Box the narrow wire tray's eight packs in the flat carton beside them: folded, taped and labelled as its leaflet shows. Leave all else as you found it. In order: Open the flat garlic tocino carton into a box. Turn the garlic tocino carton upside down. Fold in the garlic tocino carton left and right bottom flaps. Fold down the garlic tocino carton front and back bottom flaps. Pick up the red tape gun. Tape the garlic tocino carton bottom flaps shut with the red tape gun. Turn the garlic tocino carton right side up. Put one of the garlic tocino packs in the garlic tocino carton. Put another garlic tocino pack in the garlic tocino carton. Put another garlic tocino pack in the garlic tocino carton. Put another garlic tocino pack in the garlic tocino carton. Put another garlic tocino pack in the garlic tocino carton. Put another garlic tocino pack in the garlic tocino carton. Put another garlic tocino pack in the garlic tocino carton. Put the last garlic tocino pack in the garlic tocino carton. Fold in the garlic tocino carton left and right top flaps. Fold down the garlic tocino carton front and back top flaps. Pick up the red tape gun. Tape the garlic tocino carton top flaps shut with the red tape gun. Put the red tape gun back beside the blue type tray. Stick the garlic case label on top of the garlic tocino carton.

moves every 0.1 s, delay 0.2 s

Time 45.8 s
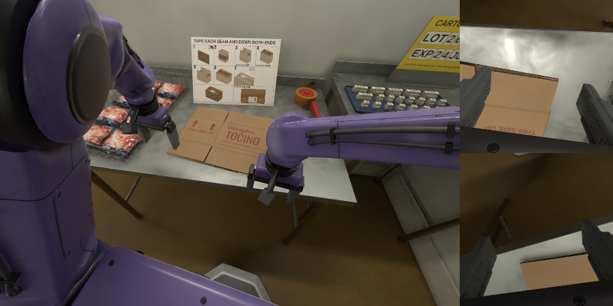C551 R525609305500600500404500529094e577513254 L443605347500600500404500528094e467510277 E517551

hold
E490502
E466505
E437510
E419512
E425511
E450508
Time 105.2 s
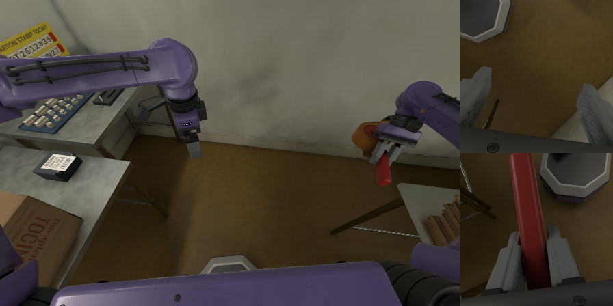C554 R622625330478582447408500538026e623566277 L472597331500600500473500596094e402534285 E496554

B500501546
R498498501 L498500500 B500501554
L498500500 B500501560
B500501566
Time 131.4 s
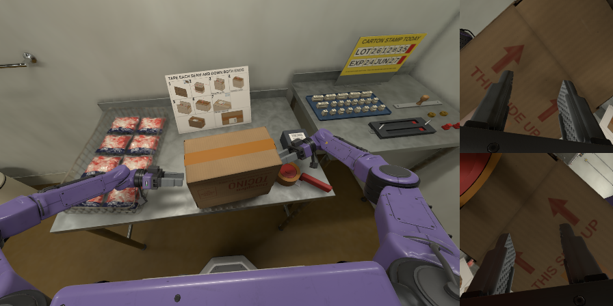C554 R546652352409519463518436425050e597600299 L453652330598519507482564575050e373590265 E496554

hold
hold
R501500500
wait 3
R487500498 L510500503
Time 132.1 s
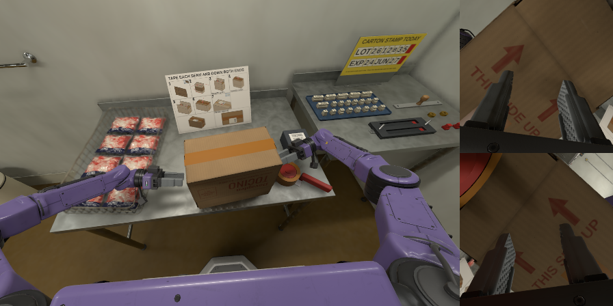C554 R546652352409519463517436425050e597600299 L453652330598519507482564575050e373590265 E496554

R475500496 L519500506
R471500495 L523499507
R478499495 L519498505
R488494497 L511493503
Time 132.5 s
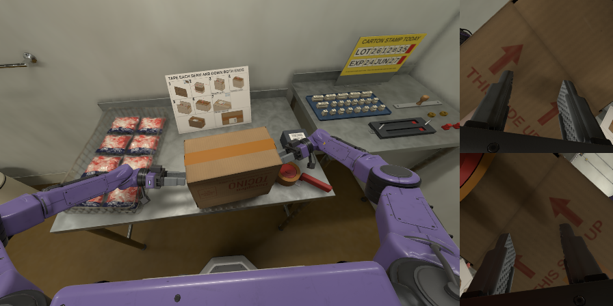C554 R541652351409519463517436426050e597600299 L456652331598519507482564575050e374591267 E496554

R495486498498501500500 L505486501498500499500
R495476498486500498500 L504477502486500496500
R496471498472501495500 L505472502472499493500
R496474499461501493500 L505474503461499491500
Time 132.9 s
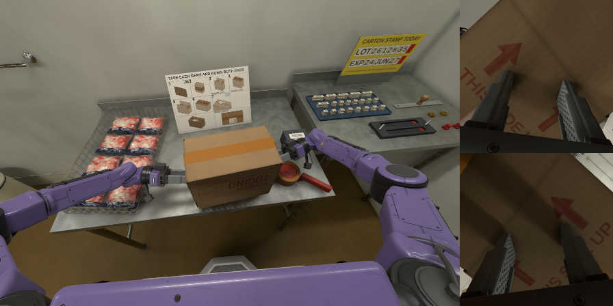C554 R538650350409519464516435426051e599599298 L459649332598518506483565574050e375591268 E496554

R496479500456503493500 L506480503456498489500e504499507
R496488500455504493500 L506488504455496489500e505504507
R496493499454505493500 L506494503455495489500
R496497499455507492500 L506497503455494490500
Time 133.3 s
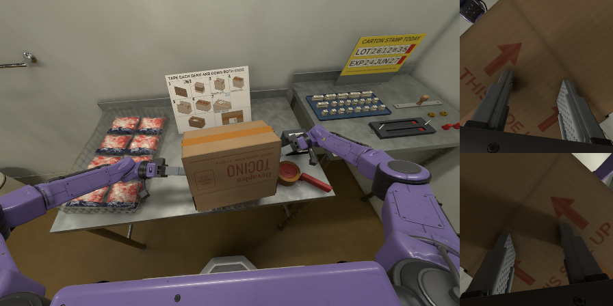C554 R539642351409510460508409459051e599596299 L459642333600509502491591541050e375588270 E496554

R496498499455508492500 L506499503454493491500
R496498499455509491500e512499491 L506500503454492492500
R496499499455510490500e516496490 L507500502454491493500
R495499499456510488500e518491489 L506500502454491495500
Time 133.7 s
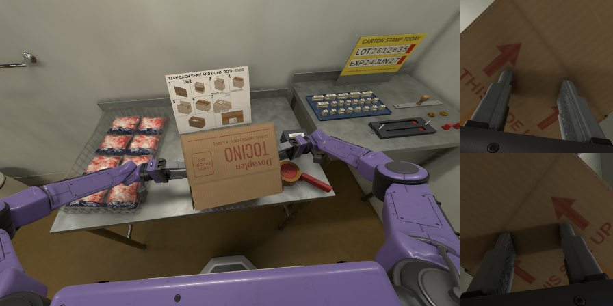C554 R539641351406500466497400509051e600596299 L460641334600499508502600491050e376590271 E496554

R496498500456510487500e518487491 L506499502453492496500
R496498500456509486500e517484491 L506499502453493498500
R497499500456508485500 L505500502453493499500
R498498500456507484500 L504500502453494500500
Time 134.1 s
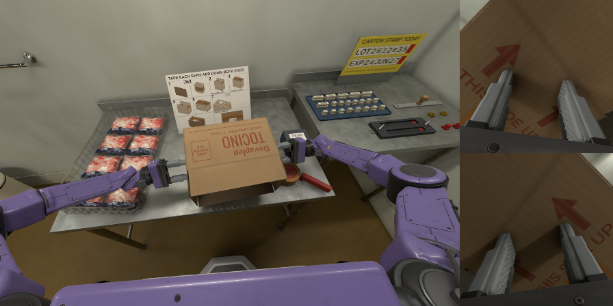C554 R539641351402500478488418556051e605594296 L461641335598499519512582444050e375588269 E496554

R498498500457506483500 L504500502453496500500
R498498500457505483500 L505500502453498500500
R498499501457504483500 L505500502453499501500
R498500501457503483500 L505500502453500501500
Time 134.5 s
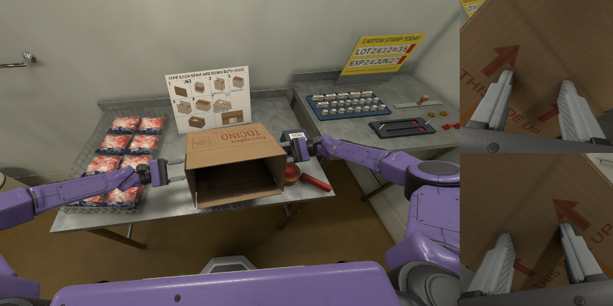C554 R539641351402508484482453586051e610588294 L461640336597507524518548414050e373583268 E496554

R497500501456501484500 L505500502453501500500
R497504501456500485500 L505504502453502498500
R497509501455500486500 L505509502454503497500
R497519501455500488500 L505519502454503496500
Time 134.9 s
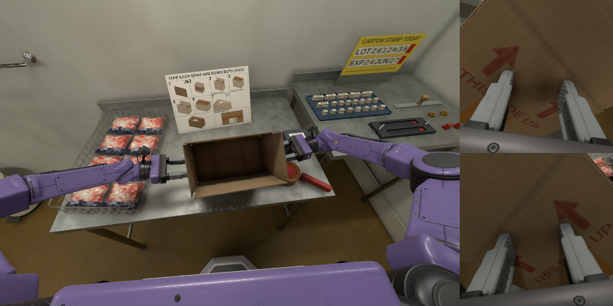C554 R540641352404519479481509598051e609582295 L461641337597519517519491402051e374576272 E496554

R497525501458500490500 L505526503457503495500e526514531
R496529501469500493500 L505529501469503496500e522521524
R497526501 L504526500483502497500
R501518501 L499517498
